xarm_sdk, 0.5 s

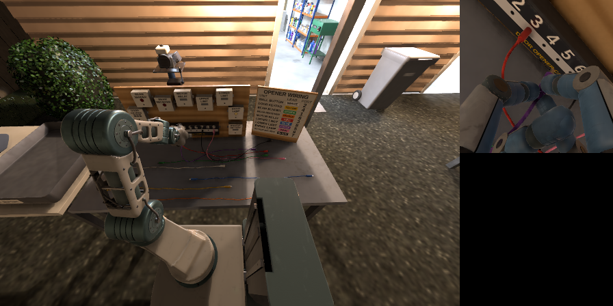R 207 -568 146, 4 -74 -67, -100 -5 -1, 2, tips 0 -8 156, 20 0 157, 0 13 157, 24 0 99. Base. Head -90 48. Camera -60 85 726, 0 -67 -74, -100 0 0
arm.set_servo_cartesian([206.7, -568.4, 146.1, -179.0, -48.0, -88.1])
arm.set_gripper_position(11)
arm.move_thumb(0.0, -8.1, 156.3)
arm.move_index(20.2, 0.0, 156.7)
arm.move_middle(0.0, 13.0, 156.7)
arm.move_ring(23.8, 0.0, 98.6)
base.move(0.0, 0.0, 0.0)
head.move(-90.0, 48.0)

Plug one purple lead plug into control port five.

arm.set_servo_cartesian([198.0, -607.9, 113.9, -179.8, -50.6, -90.1])
arm.set_gripper_position(0)
arm.move_thumb(0.0, -2.9, 153.1)
arm.move_index(18.3, 0.0, 155.9)
arm.move_middle(0.0, 7.2, 154.1)
arm.move_ring(23.4, 0.0, 98.7)
base.move(-0.1, 0.0, 0.0)
head.move(-89.9, 48.0)
